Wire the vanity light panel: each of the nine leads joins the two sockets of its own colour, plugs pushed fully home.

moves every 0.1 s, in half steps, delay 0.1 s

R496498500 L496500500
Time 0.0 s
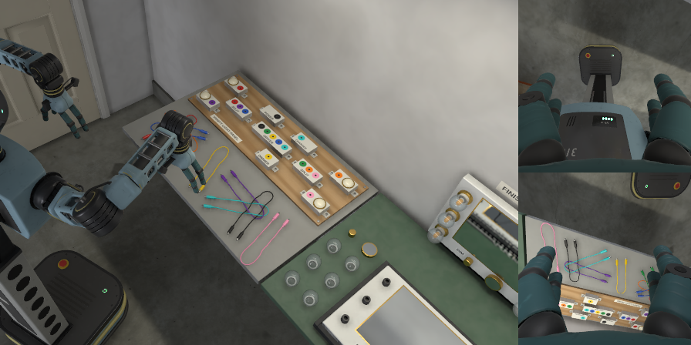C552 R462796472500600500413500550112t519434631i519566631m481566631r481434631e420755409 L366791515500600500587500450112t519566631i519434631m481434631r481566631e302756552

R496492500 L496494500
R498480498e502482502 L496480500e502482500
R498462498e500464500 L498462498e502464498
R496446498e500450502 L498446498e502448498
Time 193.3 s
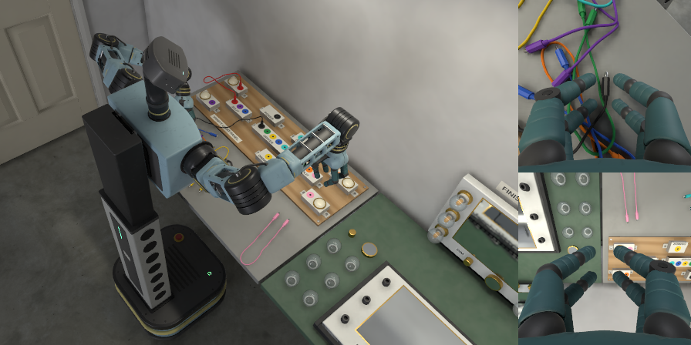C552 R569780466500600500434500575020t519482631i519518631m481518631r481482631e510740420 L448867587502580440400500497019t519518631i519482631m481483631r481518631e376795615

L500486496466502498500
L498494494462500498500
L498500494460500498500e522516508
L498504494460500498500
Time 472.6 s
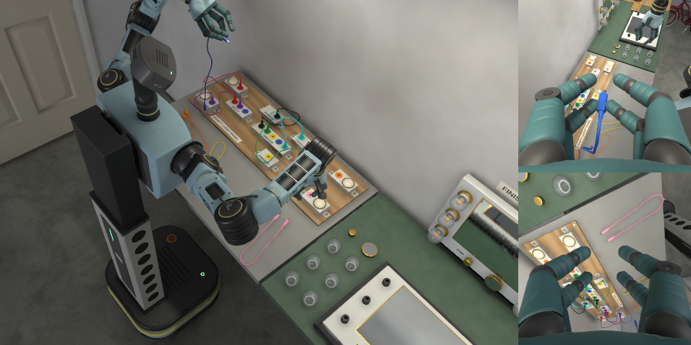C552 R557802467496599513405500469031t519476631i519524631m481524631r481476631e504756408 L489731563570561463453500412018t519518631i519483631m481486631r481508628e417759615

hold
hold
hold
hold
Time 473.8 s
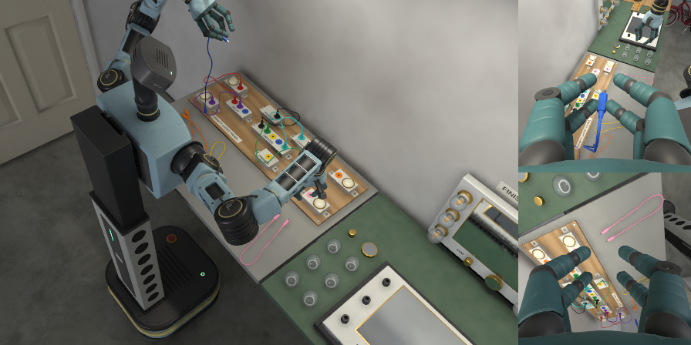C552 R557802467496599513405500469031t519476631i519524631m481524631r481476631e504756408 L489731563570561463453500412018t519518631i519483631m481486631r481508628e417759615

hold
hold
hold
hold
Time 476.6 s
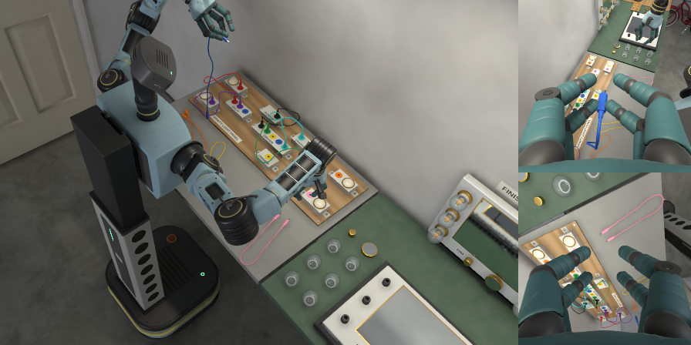C552 R557802467496599513405500469031t519476631i519524631m481524631r481476631e504756408 L489731563570561463453500412018t519518631i519483631m481486631r481508628e417759615

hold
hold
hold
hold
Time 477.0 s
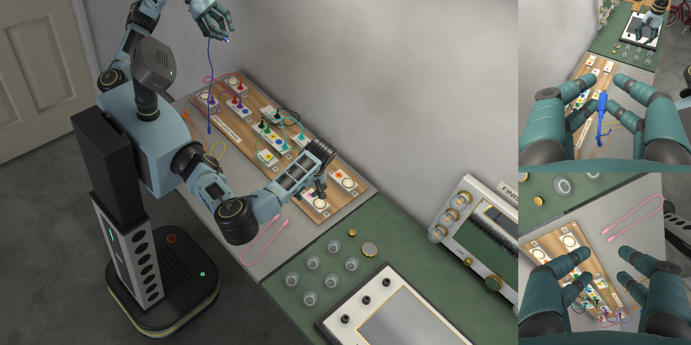C552 R557802467496599513405500469031t519476631i519524631m481524631r481476631e504756408 L489731563570561463453500412018t519518631i519483631m481486631r481508628e417759615

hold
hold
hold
L502500492502498502500
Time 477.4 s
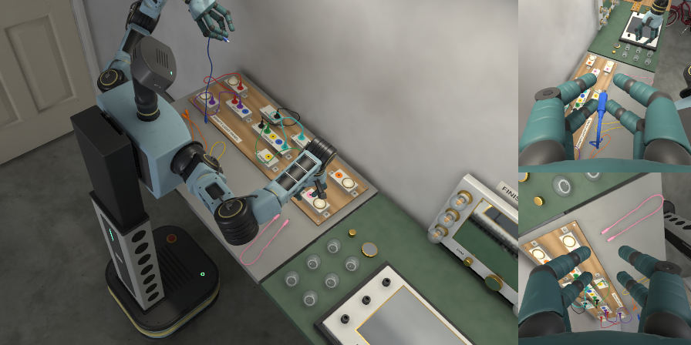C552 R557802467496599513405500469031t519476631i519524631m481524631r481476631e504756408 L489731563570561463453500412018t519518631i519483631m481486631r481508628e417759615

L510504484504498504500
L526508466506494510500e524472480
L539514448506492514500e538460468
L555518425510488520500
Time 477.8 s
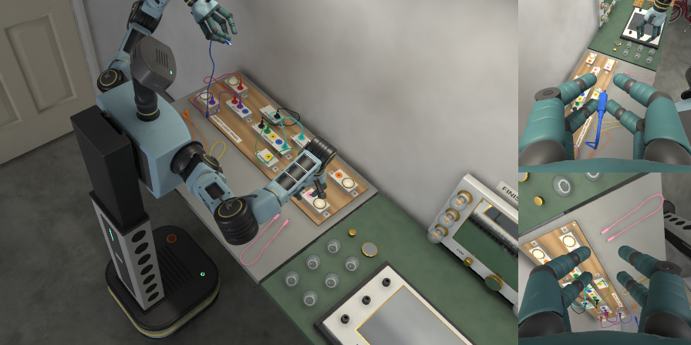C552 R557802467496599513405500469031t519476631i519524631m481524631r481476631e504756408 L492733559569564466455500411018t519518631i519483631m481486631r481508628e419757613

L565524409512488524500
L573528401512486528500
L577532397512484530500
L575542401512484530500
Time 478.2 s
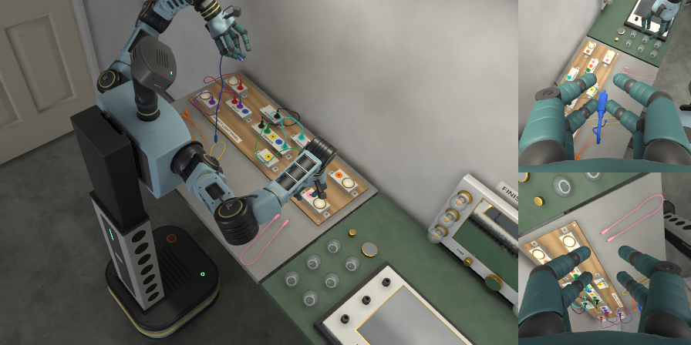C552 R557802467496599513405500469031t519476631i519524631m481524631r481476631e504756408 L504737544560576475462500408018t519518631i519483631m481486631r481508628e430747602

L569558411512486530500
L549584435510490526500
L530606464508496524500e540520472
L502618498506500518500
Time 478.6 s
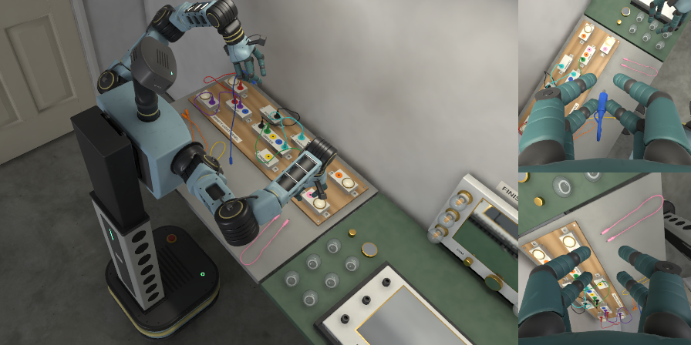C552 R557802467496599513405500469031t519476631i519524631m481524631r481476631e504756408 L516751530545588485469500405018t519518631i519483631m481486631r481508628e445743585

L478616526504502516500
L457606548504504512500
L441594563504504512500
L431580571504504510500
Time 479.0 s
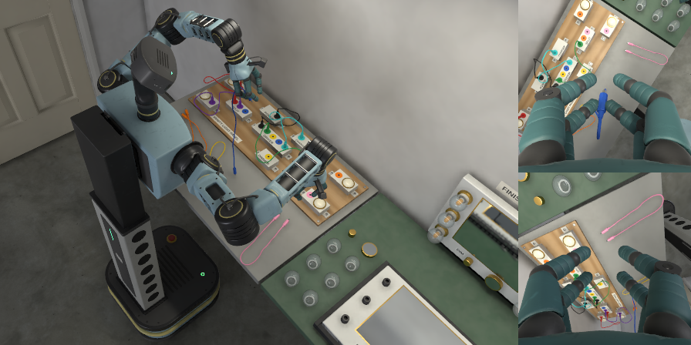C552 R557802467496599513405500469031t519476631i519524631m481524631r481476631e504756408 L512768535539591487468500405018t519518631i519483631m481486631r481508628e444749592

L423568579502502510500
L419558583502502508500e429544577
L417552587502502508500e419542571
L417550589502502508500
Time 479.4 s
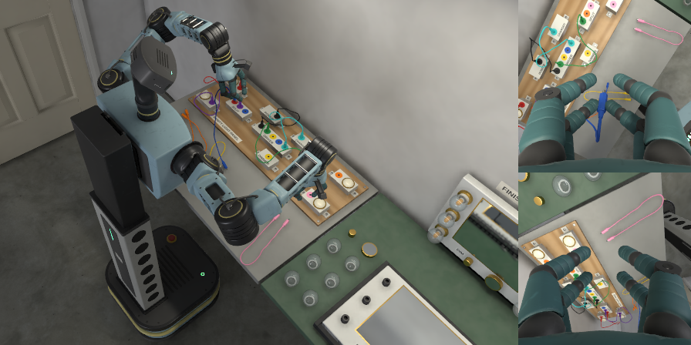C552 R557802467495599513405500469031t519476631i519524631m481524631r481476631e504756408 L499781548535593488466500406018t519518631i519483631m481486631r481508628e435758606

L421552591504502508500
L431556595504502510500
L443562597504502512500
L459568600506502514500
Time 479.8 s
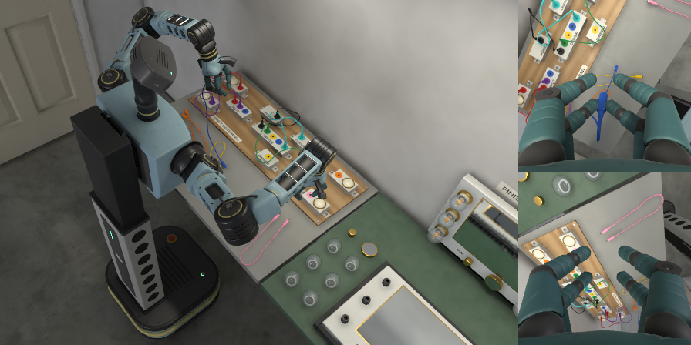C552 R557802467496599513405500469031t519476631i519524631m481524631r481476631e504756408 L487790564530595489465500406018t519518631i519483631m481486631r481508628e419767617

L477574602506504516500
L497576602508504518500
L515580600508502520500
L531580596510502522500
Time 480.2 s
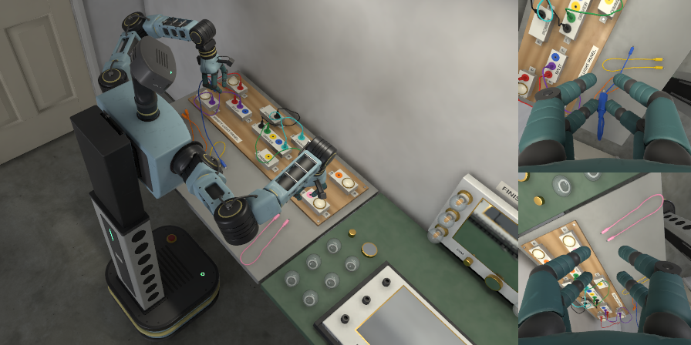C552 R557802467496599513405500469031t519476631i519524631m481524631r481476631e504756408 L483803581521597491463500407018t519518631i519483631m481486631r481508628e409775621

L543582592510502522500e534518496
L553582585512502522500
L559582583512502522500
L567582577512502522500
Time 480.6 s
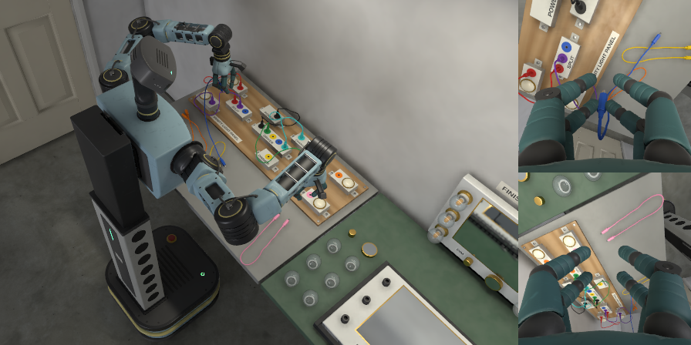C552 R557802467496599513405500469031t519476631i519524631m481524631r481476631e504756408 L491818597508600496462499408018t519518631i519483631m481486631r481508628e413779620

L575582569512500524500
L583584559512500524500
L589584547514500524500
L582586537514500522500
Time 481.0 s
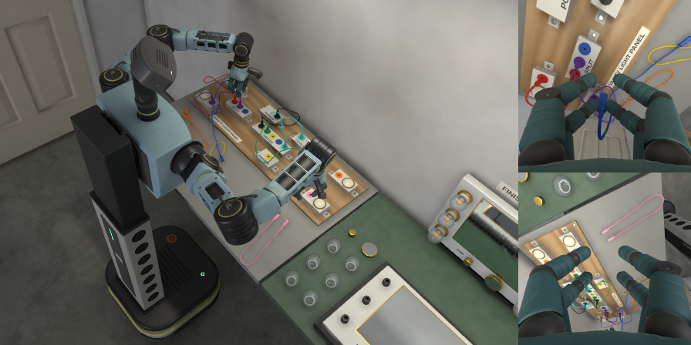C552 R557802467496599513405500469031t519476631i519524631m481524631r481476631e504756408 L503832609492600501462498408018t519518631i519483631m481486631r481508628e429783615

L570586527514500522500
L548580517512500518500
L528570510510502514500
L512552504508502510500
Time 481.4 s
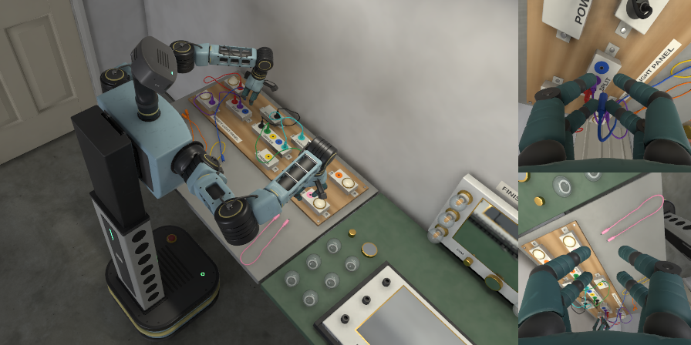C552 R557802467496599513405500469031t519476631i519524631m481524631r481476631e503756408 L514847614478597507462499408018t519518631i519483631m481486631r481508628e449788601

L504532502506500506500
L500516500
hold
hold
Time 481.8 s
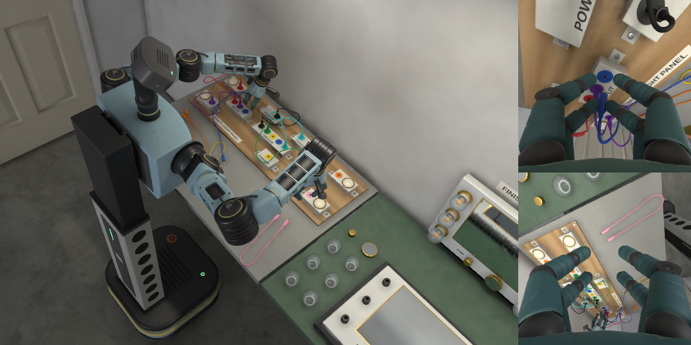C552 R557802467496599513405500469031t519476631i519524631m481524631r481476631e503756408 L516853614474596510462500408018t519518631i519483631m481486631r481508628e455791593

hold
L498508496506502498500
L500518494510500496500
L502528490512500494500
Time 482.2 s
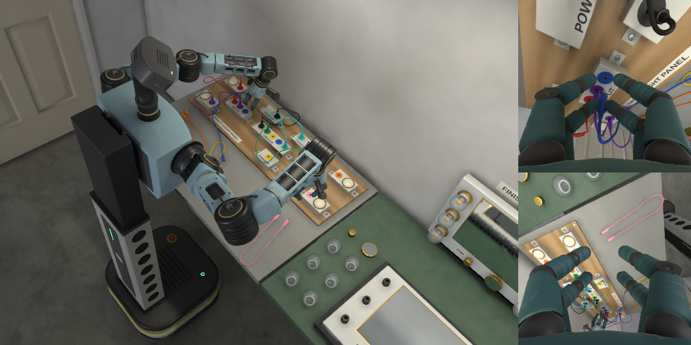C552 R557802467496599513405500469031t519476631i519524631m481524631r481476631e503756408 L516854614475596512461502408018t519518631i519483631m481486631r481508628e455792593

L502528490510500494500
L500524494508500496500
L496518498
L494512500
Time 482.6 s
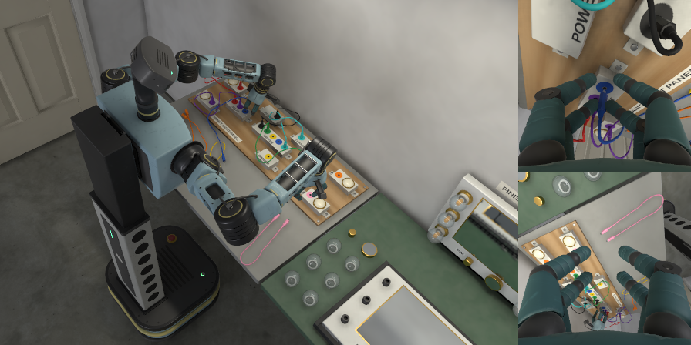C552 R557802467496599513405500469031t519476631i519524631m481524631r481476631e503756408 L517859613478596518462508408018t519518631i519483631m481486631r481508628e453794594

L492510502e496498502
L490506502
L490504502
L494504500
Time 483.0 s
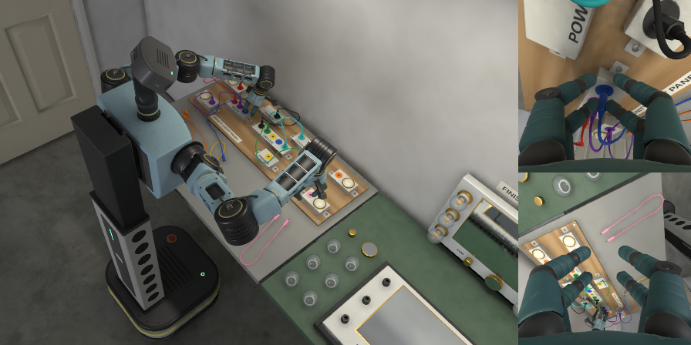C552 R557802467496599513405500469031t519476631i519524631m481524631r481476631e503756408 L516861613478596518462509408018t519518631i519483631m481486631r481508628e453794595

L498506498
L498510498
L496514500
L496514500
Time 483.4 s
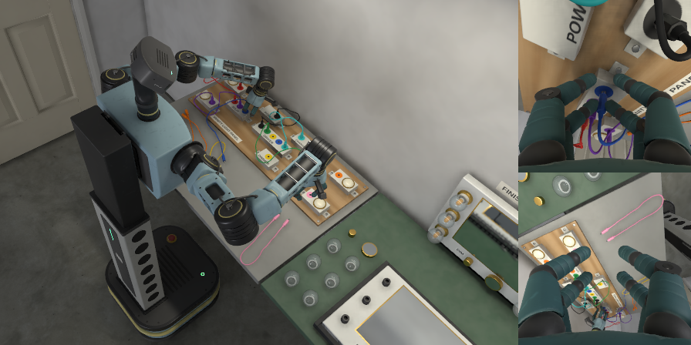C552 R557802467496599513405500469031t519476631i519524631m481524631r481476631e504756408 L516862613478596518462509408018t519518631i519483631m481485631r481507628e453795595

L496510500
hold
hold
L496502500m500509497r500492497
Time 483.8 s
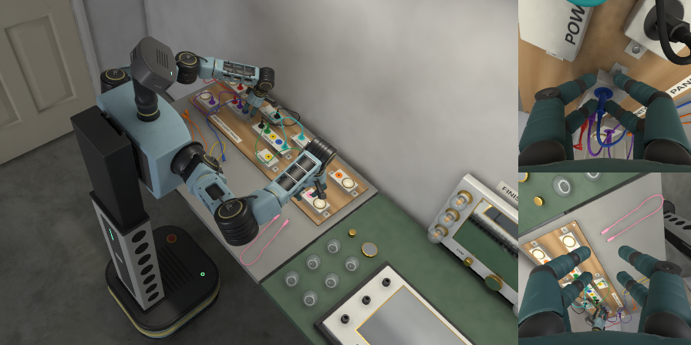C552 R557802467496599513405500469031t519476631i519524631m481524631r481476631e504756408 L516862613477596519461509408018t519518631i519483631m481485630r481507628e453795594

L498496500m500501500r500501500
Lt500502500i500498500m500498500r500502500
L496496500i500497500m500498500r500502500
L496490502496500502500
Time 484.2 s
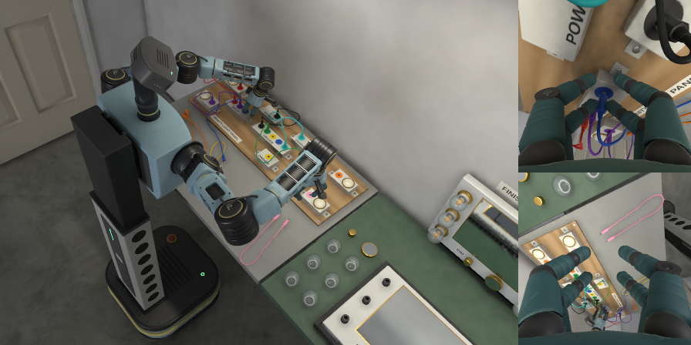C552 R557802467496599513405500469031t519476631i519524631m481524631r481476631e504756408 L516862613478596518461509408021t519519631i519482631m481483631r481509628e453795595

L496482504490500504500
L496476506488500504500
L494478506488500504500
L494484504492500502500
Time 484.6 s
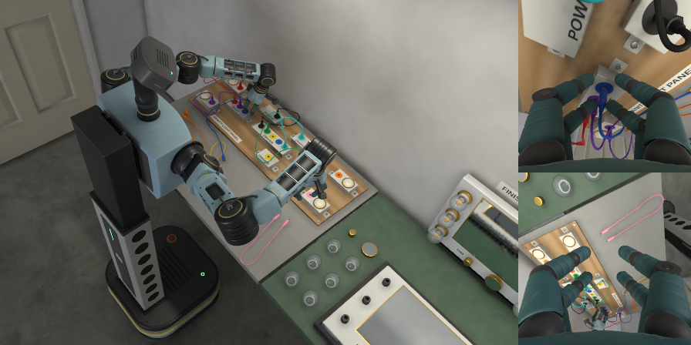C552 R557802467496599513405500469031t519476631i519524631m481524631r481476631e503756408 L516859614476596513461503408023t519519631i519480631m481482631r481510628e454794593

L496492502
Lm500499500r500506502
Lr500508502
Lm500498500r500508502
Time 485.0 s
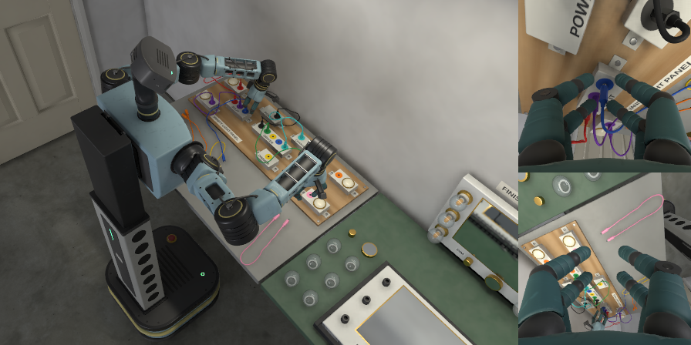C552 R557802467496599513405500469031t519476631i519524631m481524631r481476631e503756408 L516858614475596511461500408023t519519631i519480631m481482631r481513629e455793592

Lm500508500r500488498
Lm500517494r500485495
Lm500517494r500484494
Lm500517492r500488494
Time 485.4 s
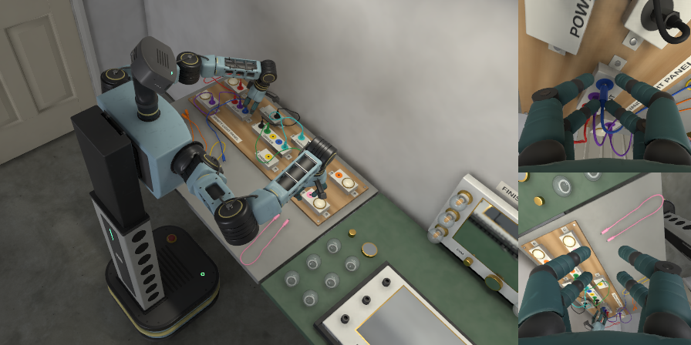C552 R557802467496599513405500469031t519476631i519524631m481524631r481476631e503756408 L516858614475596511461500408023t519519631i519480631m481488630r481507628e455793592

Lm500517492r500484491
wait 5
L496500498
L494502498
L494510498
L494516500
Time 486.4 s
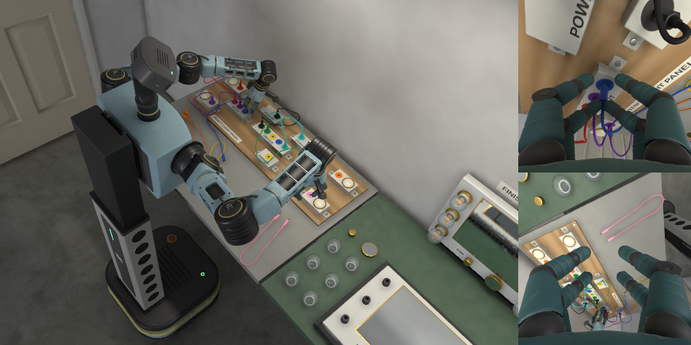C552 R557802467496599513405500469031t519476631i519524631m481524631r481476631e503756408 L515858614475596511461500408023t519519631i519480631m481489629r481507628e455794593

L496524500
L496528500
L496532500
L496528502
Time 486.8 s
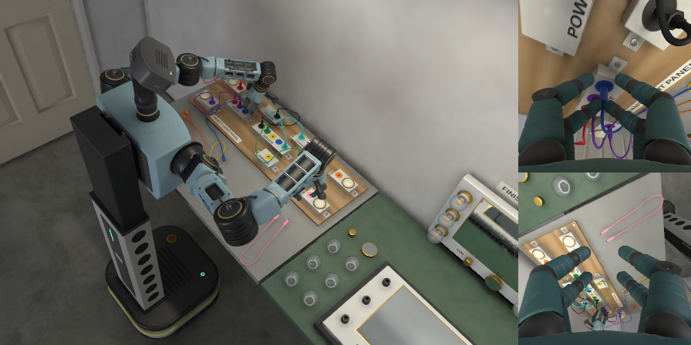C552 R557802467496599513405500469031t519476631i519524631m481524631r481476631e504756408 L515860614474596511461501408023t519519631i519480631m481489629r481506627e456795591

L496530502
hold
hold
hold
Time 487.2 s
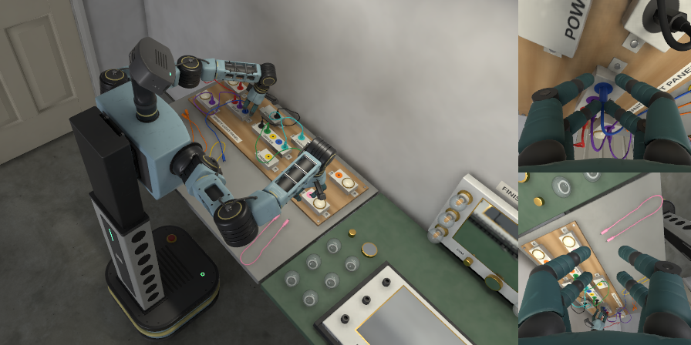C552 R556802466496599513405500469031t519476631i519524631m481524631r481476631e504756408 L515861614474596512461501408023t519519631i519480631m481489628r481506626e456795590

L498514502
L498498502
L500488502
L500482502
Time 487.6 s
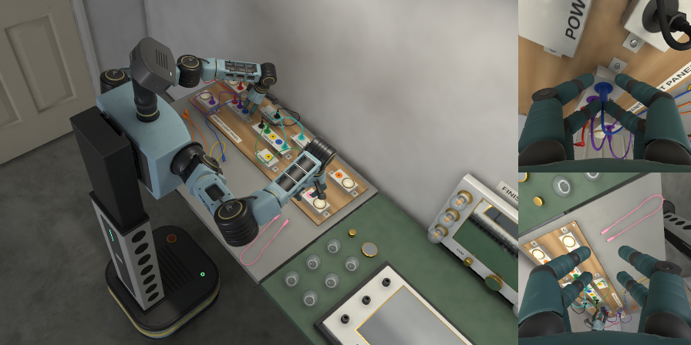C552 R557802467496599513405500469031t519476631i519524631m481524631r481476631e504756408 L515860614474596512461501408023t519519631i519480631m481490629r481507627e456795591

L498482500
Lr500483491
hold
hold
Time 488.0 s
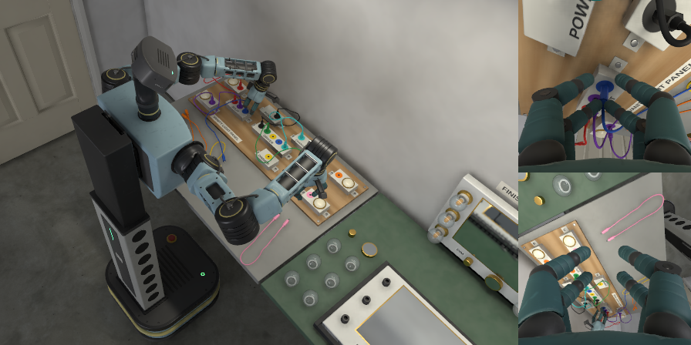C552 R557802468495599513405500469031t519476631i519524631m481524631r481476631e503756408 L516859614475596511461500408023t519519631i519480631m481490630r481507628e455794593

hold
hold
L496494500t500503500i500498500m500495500r500505501
L496496500m500485501r500520503
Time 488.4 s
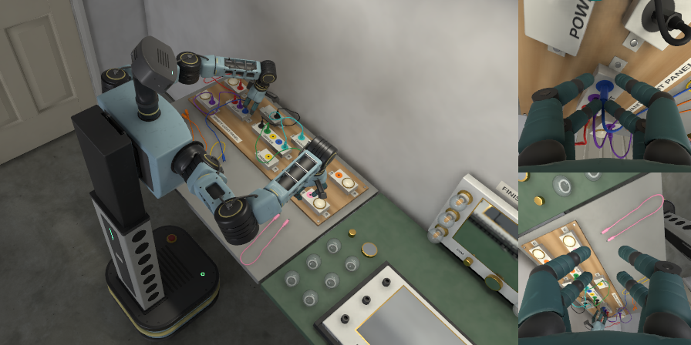C552 R557802467496599513405500469031t519476631i519524631m481524631r481476631e503756408 L516859614475596510461500408023t519520631i519480631m481490630r481507628e454794593

Lt500502500m500483501r500522503
L496500498500500500500m500489501r500516502
L496492500m500497501r500504501
L496476500m500502500r500497500
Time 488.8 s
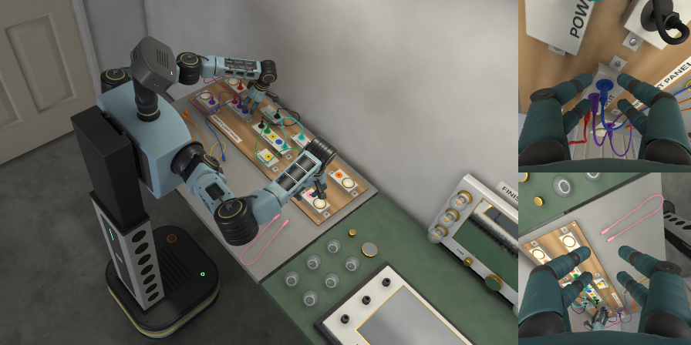C552 R557802467496599513405500469031t519476631i519524631m481524631r481476631e503756408 L516858614475596511461500408028t519522631i519478631m481475631r481526631e455794592

L496446500500500498500
L496420498498502496500e484458524
L494400494494508488500m500501500e467448546
L492394490490514480500
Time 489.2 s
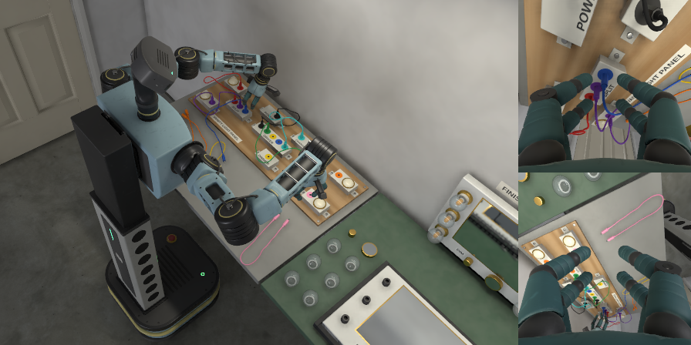C552 R557802467496599513405500469031t519476631i519524631m481524631r481476631e503756408 L516849614477597511461501408028t519522631i519478631m481477631r481523631e453790595

L490410486486520472500
L490434484482522468500
L490458484480524468500
L490472484478524468500
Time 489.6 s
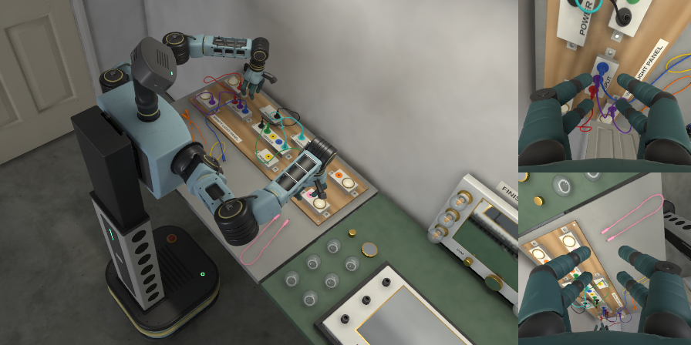C552 R557802467496599513405500469031t519476631i519524631m481524631r481476631e504756408 L515834611494600505450501413028t519522631i519478631m481478631r481522631e443783606

L490480486478524468500
L490484486476524468500
L490486486474524468500
L488486484474524470500
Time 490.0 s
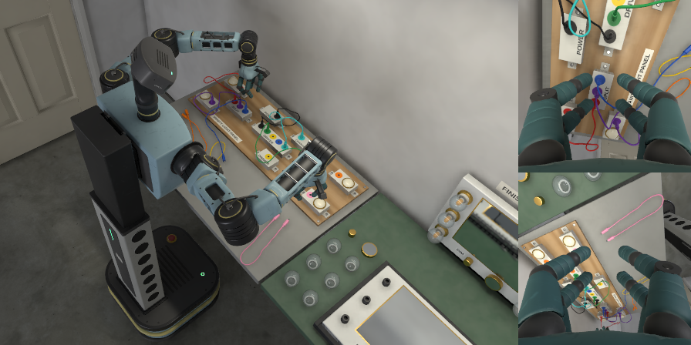C552 R557802467495599513405500469031t519476631i519524631m481524631r481476631e504756408 L514831608514598489437500422028t519522631i519478631m481478631r481522631e430786614

L484490478472524470500
L480494472472524472500
L476500462470524472500e446528517
L472502456470524474500
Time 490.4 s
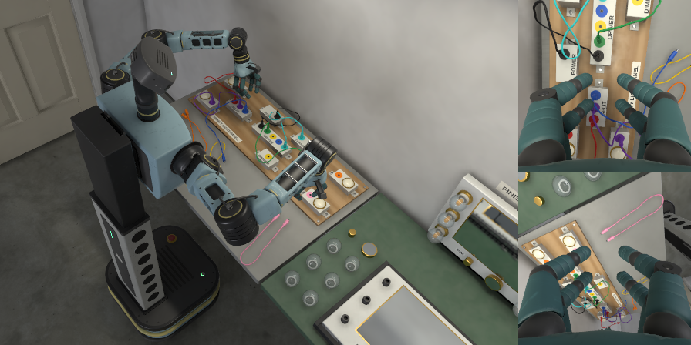C552 R557802467495599513405500469031t519476631i519524631m481524631r481476631e504756408 L513829604526592473428500431028t519522631i519478631m481478631r481522631e423790617

L465506446470524474500
L459512438468524476500
L455516429468524478500
L451522423466524478500
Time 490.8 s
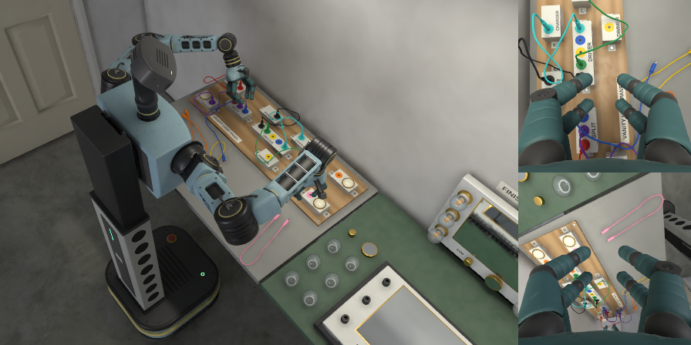C552 R557802467496599513405500469031t519476631i519524631m481524631r481476631e504756408 L506831593535579450418501443028t519522631i519478631m481478631r481522631e411797620

L447526417466524480500
L447532415464524480500
L449538419464524482500
L453546425462524484500
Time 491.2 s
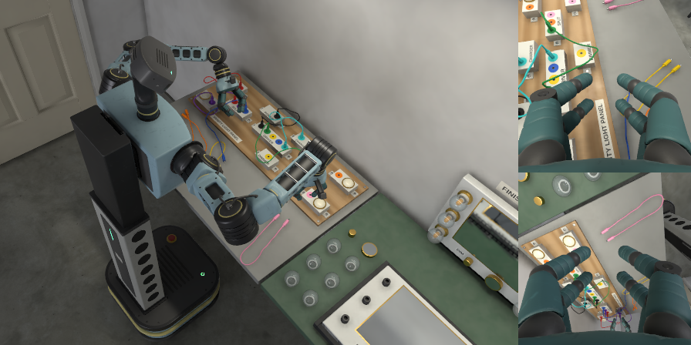C552 R557802467496599513405500469031t519476631i519524631m481524631r481476631e504756408 L499835580536566433411501454028t519522631i519478631m481478631r481522631e404803619

L459556434462524484500
L463566444462524486500e492554476
L472576460464524488500
L480582474466522490500
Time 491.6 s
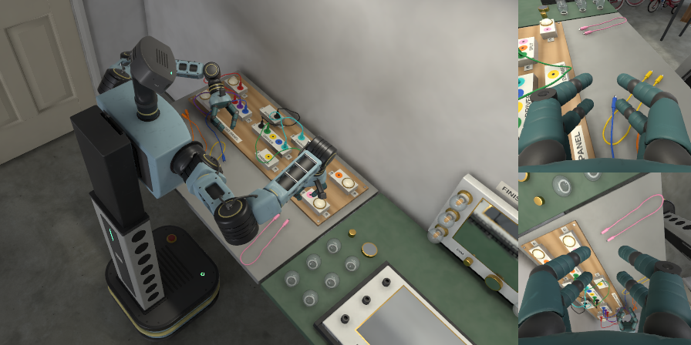C552 R557802467496599513405500469031t519476631i519524631m481524631r481476631e504756408 L492846568529543414405500468028t519522631i519478631m481478631r481522631e400815614

L488578486470518490500
L494568494476514492500
L496550498484508496500
L496534500490506498500
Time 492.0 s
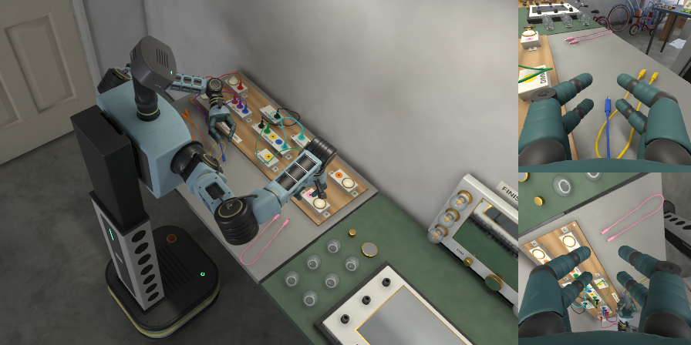C552 R557802467496599513405500469031t519476631i519524631m481524631r481476631e504756408 L490857566522529407403500477028t519522631i519478631m481478631r481522631e403822610

L496518500
hold
L498502500
hold
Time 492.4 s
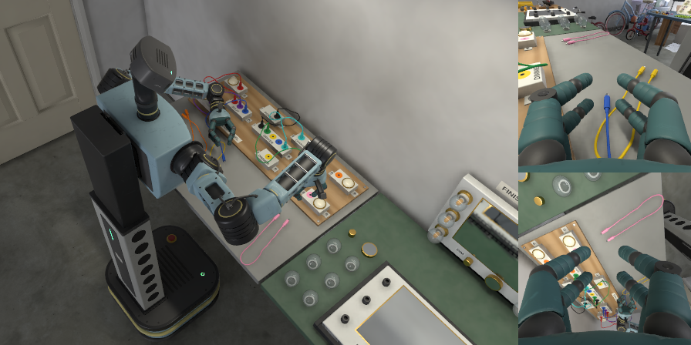C552 R557802467496599513405500469031t519476631i519524631m481524631r481476631e504756408 L490860566521525406402500479028t519522631i519478631m481478631r481522631e406825608

hold
L498502498502500500500t500506500i500494500m500494500r500506500
L498506492504500500500t500508500i500492500m500493500r500507500
L498514484506502500500
L498520478508502502500t500503500
L500526474510502502500
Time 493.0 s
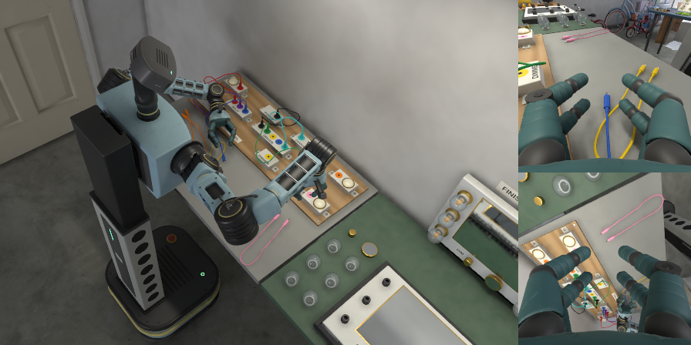C552 R557802467496599513405500469031t519476631i519524631m481524631r481476631e504756408 L490861565520527406402500479041t519529631i519472631m481472631r481528631e406825608

L500528472510502502500m500499500
L500532474508502502500
L498532478508500502500
L498528486
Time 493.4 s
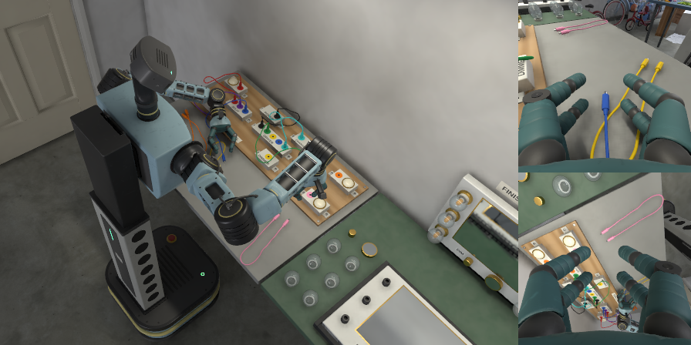C552 R557802467496599513405500469031t519476631i519524631m481524631r481476631e504756408 L490867560518533407402500480043t519530631i519470631m481471631r481529631e407827606

L498520492
L498512496
hold
hold
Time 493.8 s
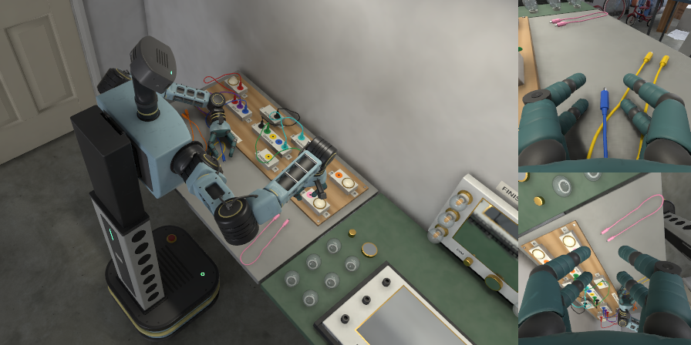C552 R557802467496599513405500469031t519476631i519524631m481524631r481476631e504756408 L491870558519535408402500480043t519530631i519470631m481471631r481529631e407828605

hold
Lm500508500r500492500
Lm500512500r500487500
Lm500517496r500482496
Lm500517495r500482495
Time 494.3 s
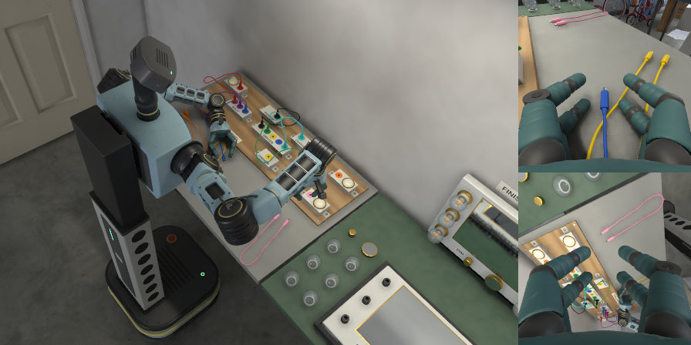C552 R557802467496599513405500469031t519476631i519524631m481524631r481476631e504756408 L491871558519535408402500480043t519530631i519470631m481476631r481524631e407828605

Lm500517495r500483494
Lm500515495r500485495
Lm500515493r500485493
Lm500516492r500484492
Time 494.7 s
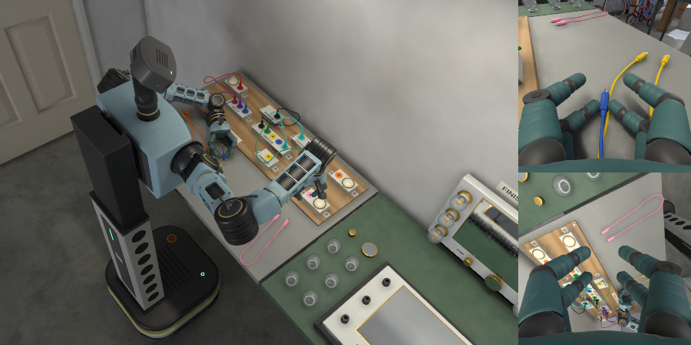C552 R557802467496599513405500469031t519476631i519524631m481524631r481476631e504756408 L491871558519535408402500480043t519530631i519470631m481488629r481512629e407828605

hold
hold
Lm500516493r500484492
hold
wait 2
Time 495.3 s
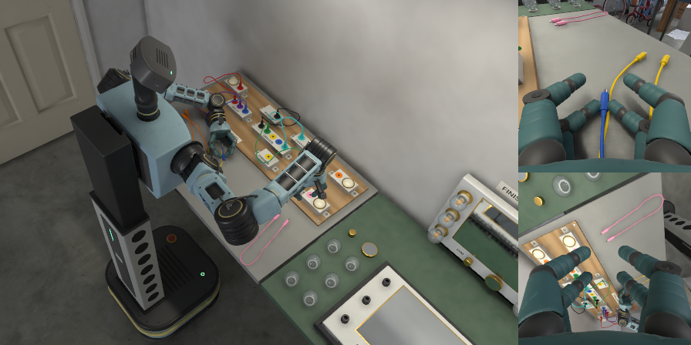C552 R557802467496599513405500469031t519476631i519524631m481524631r481476631e504756408 L491871558519535408402500480043t519530631i519470631m481488629r481511629e407828605

hold
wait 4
L498490502502504500500
L496480504504506500500e506484512
L496464504508510500500
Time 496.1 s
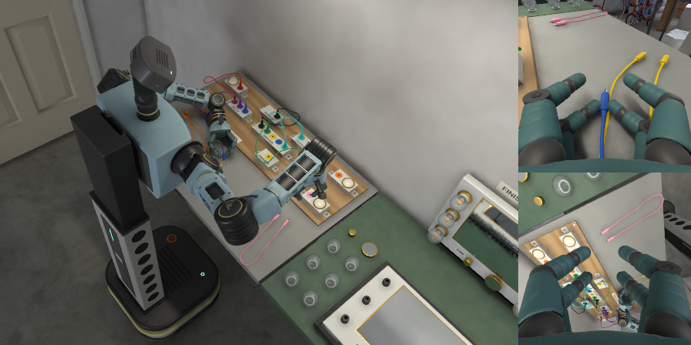C552 R557802467496599513405500469031t519476631i519524631m481524631r481476631e504756408 L491870558518535408402500481043t519530631i519470631m481489629r481511629e407828606

L496452506512512502500
L496444508514514502500
L498444508514514502500
L496450506512512502500
